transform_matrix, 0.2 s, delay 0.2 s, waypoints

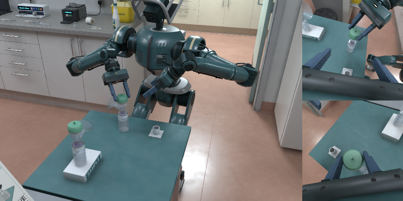R 457 21 184, 38 55 -74, 82 -57 0, 53. L 430 152 243, 16 -72 -68, -98 -21 -1, 110. Base. Camera 1380 644 796, -77 -40 -50, -46 89 0
right matrix: 0.423 0.821 0.384 0.457 0.608 -0.571 0.552 0.021 0.672 0.000 -0.741 0.184; gripper: 0.053
left matrix: 0.136 -0.978 0.158 0.430 -0.665 -0.209 -0.717 0.152 0.735 -0.007 -0.678 0.243; gripper: 0.110
base: 0.000 0.000 0.000

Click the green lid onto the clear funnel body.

right matrix: 0.431 0.815 0.388 0.457 0.606 -0.580 0.545 0.022 0.669 0.001 -0.743 0.186; gripper: 0.070
left matrix: 0.145 -0.975 0.167 0.429 -0.663 -0.221 -0.715 0.152 0.735 -0.007 -0.678 0.245
base: 0.000 0.000 -0.001
